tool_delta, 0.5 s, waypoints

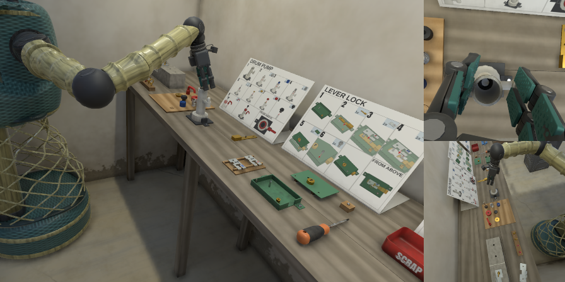R 22 323 1176, 35 93 10, 29 0 -96, 47. Camera 1348, 6 45 89, 99 -13 0

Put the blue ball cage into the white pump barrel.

R499474477500500500500
